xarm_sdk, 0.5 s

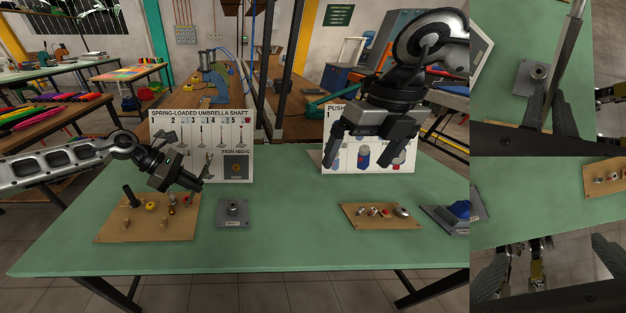R 393 -261 289, 0 0 -100, 0 -100 0, 110. L 455 97 159, 0 -75 -66, -100 1 0, 13. Base. Camera 127 -2 502, 80 -1 -59, -2 -100 0
right.set_servo_cartesian([393.2, -260.9, 289.0, -180.0, -0.1, 0.0])
right.set_gripper_position(850)
left.set_servo_cartesian([454.6, 96.7, 158.8, 179.9, -49.0, -90.3])
left.set_gripper_position(97)
base.move(0.0, 0.0, 0.0)

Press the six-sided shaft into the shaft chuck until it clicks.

right.set_servo_cartesian([393.1, -260.8, 288.8, -180.0, 0.0, 0.0])
left.set_servo_cartesian([465.0, 34.4, 175.2, 180.4, -69.8, -90.6])
left.set_gripper_position(2)
